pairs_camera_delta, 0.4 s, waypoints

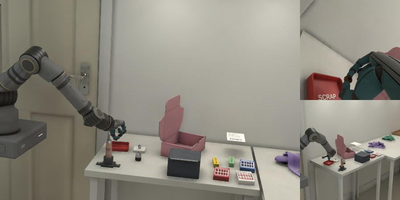R -124 160 1917, 23 82 53, 63 -54 56, 3, tips 15 26 91, 16 46 92, 5 38 52. Camera 1428, 6 -97 -24

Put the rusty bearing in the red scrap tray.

position x=+5 y=+32 z=+14 rotation rx=-0.5 ry=+0.0 rz=-0.1 grip=-3 thumb thumb_x=+1 thumb_y=+9 thumb_z=-4 index index_x=+1 index_y=-9 index_z=-5 middle middle_x=+0 middle_y=+0 middle_z=+0
